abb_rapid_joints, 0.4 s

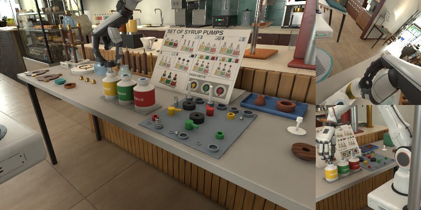R joints 2 30 86 4 98 -152, 591 98 161, 0 0 -100, -34 94 0, 40, tips 21 35 176, 34 96 178, 8 98 177, -14 60 79, -31 59 72. Torso joints 472. Base. Camera 19 -576 338, 73 55 -41, 59 -81 -4
MoveAbsJ [1.9,29.7,86.0,4.2,98.1,-152.2], vmax, fine, tool0;
g_MoveTo 40.4;
Set_thumb [21.0,35.4,176.3];
Set_index [33.9,96.2,177.9];
Set_middle [8.4,97.8,177.5];
Set_ring [-13.9,60.2,79.3];
Set_little [-31.0,59.3,72.0];
Set_torso [472.0];
Set_base [0.0,0.0,0.0];

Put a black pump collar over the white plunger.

MoveAbsJ [1.9,30.0,87.0,5.0,96.6,-152.3], vmax, fine, tool0;
g_MoveTo 25.5;
Set_thumb [22.2,50.7,173.0];
Set_index [32.9,89.1,176.5];
Set_middle [8.2,92.1,175.6];
Set_ring [-14.4,59.9,79.3];
Set_little [-30.4,59.2,71.9];
